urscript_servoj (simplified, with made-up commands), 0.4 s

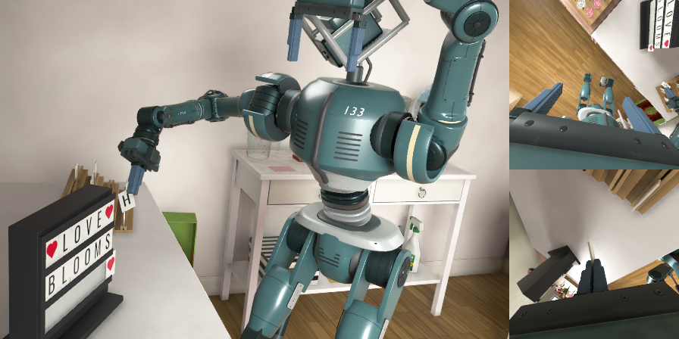R joints 116 119 -121 125 -89 56 -95, 341 -413 146, 52 31 -79, -82 -7 -57, 2. L joints 160 13 -132 68 -25 106 -143, 399 121 556, 0 0 -100, 0 -100 0, 110. Torso joints 386. Base. Camera 1288 646 637, -78 -56 -28, -61 79 11
right: servoj([2.0186, 2.0758, -2.1101, 2.1864, -1.5578, 0.9755, -1.6543])
right: rq_move(250)
left: servoj([2.7880, 0.2306, -2.3062, 1.1819, -0.4305, 1.8519, -2.4908])
left: rq_move(0)
set_torso([0.386])
set_base([0.000, 0.000, 0.0000])

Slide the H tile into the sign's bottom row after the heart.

right: servoj([1.8776, 1.8142, -2.1706, 2.2306, -1.7976, 0.6923, -2.1130])
right: rq_move(255)
left: servoj([2.7875, 0.2311, -2.3065, 1.1834, -0.4305, 1.8506, -2.4907])
